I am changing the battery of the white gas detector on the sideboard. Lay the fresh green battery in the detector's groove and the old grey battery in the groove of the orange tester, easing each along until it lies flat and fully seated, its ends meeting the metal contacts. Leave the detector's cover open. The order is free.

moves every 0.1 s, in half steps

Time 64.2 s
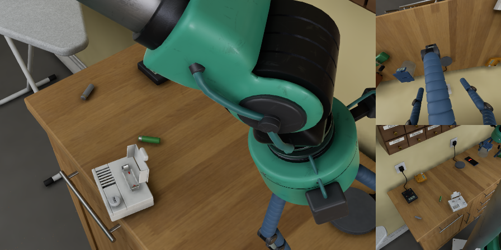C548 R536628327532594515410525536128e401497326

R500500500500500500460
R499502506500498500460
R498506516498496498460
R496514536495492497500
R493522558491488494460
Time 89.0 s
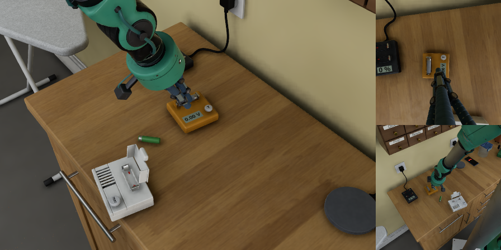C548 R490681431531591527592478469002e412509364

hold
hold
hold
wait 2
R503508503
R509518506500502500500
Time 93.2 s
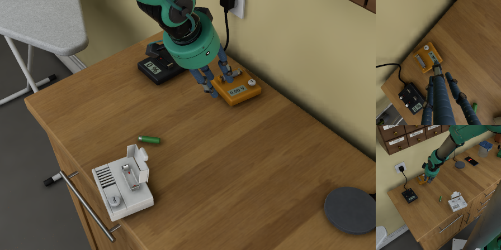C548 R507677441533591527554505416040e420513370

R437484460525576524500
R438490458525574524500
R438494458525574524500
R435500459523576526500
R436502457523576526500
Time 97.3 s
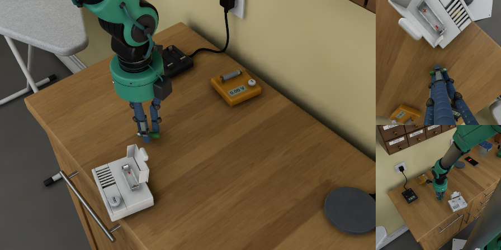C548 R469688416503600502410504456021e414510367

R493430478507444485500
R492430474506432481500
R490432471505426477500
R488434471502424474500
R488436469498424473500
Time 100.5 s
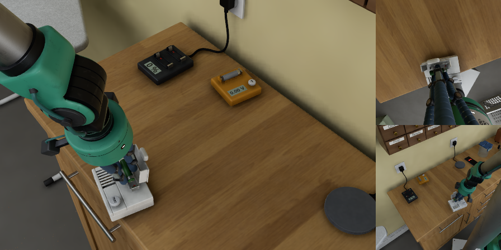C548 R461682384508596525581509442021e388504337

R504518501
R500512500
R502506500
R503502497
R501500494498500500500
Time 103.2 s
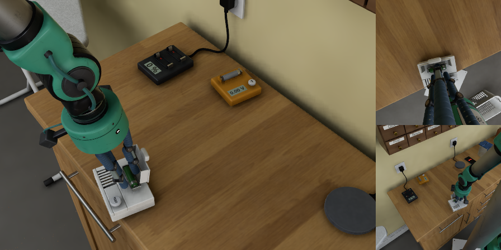C548 R461683383516598507581491442027e393500343

R500500500
hold
hold
hold
hold
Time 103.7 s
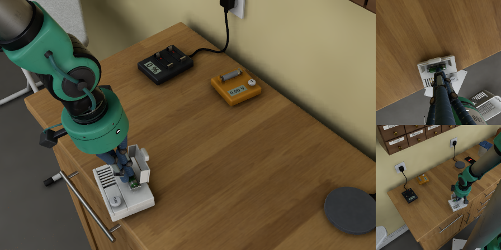C548 R461683383516598507581491442002e393500343

hold
hold
R507500506
R512500509
R510504508
R503506503
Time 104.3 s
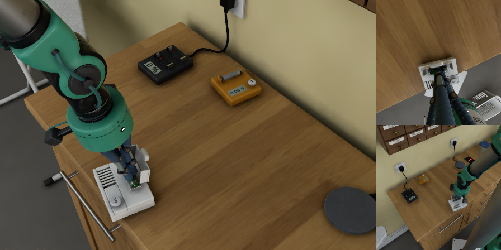C548 R462684384516599507581491442002e395501345

R500508500
R500510500
R502514500
R504512501
hold
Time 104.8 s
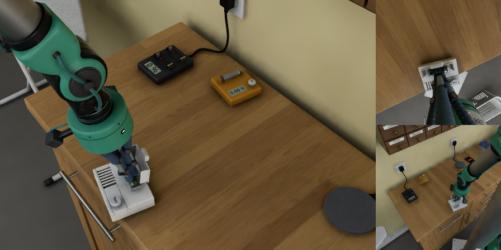C548 R462685384516599507581491442002e396501345

hold
R497498497500500498500
R487486493503500495500
R470462485506500491500
R456440476508500490540
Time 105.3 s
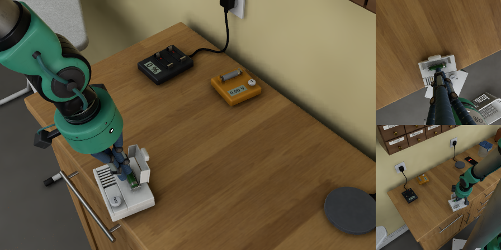C548 R459680382520597510581489442002e390500341

R444430467509500488540
R436432463508500490540
R438438464506500491540
R448446468506500493540
R460462477503500497540
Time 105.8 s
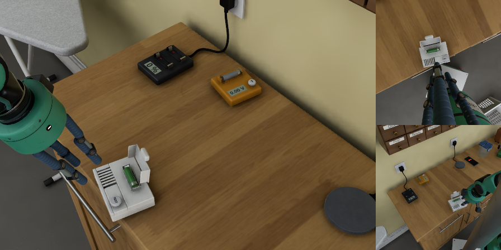C548 R444664373529594517580486441043e354497319

R474476486502500498540e438510464
R491488496500500500540e471508481
R497496497500500500540e491504494
R502500500500500502540e502500500
R500500500500500502540
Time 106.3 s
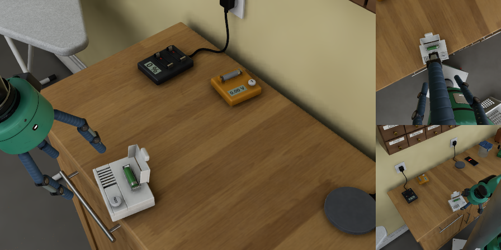C548 R442662372529594518579486441099e346498314

R500500500500498500532
hold
R500500500500500500500
hold
hold
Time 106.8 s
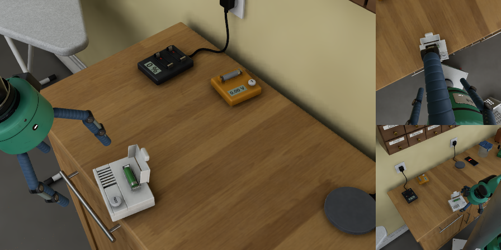C548 R442662372529594518580486441128e346498314

hold
hold
hold
hold
hold
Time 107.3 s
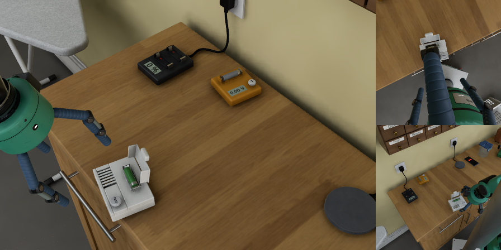C548 R442662372529594518580486441128e346498314

hold
hold
hold
hold
hold
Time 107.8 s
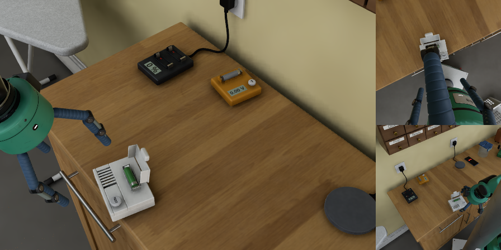C548 R442662372529594518580486441128e346498314

done
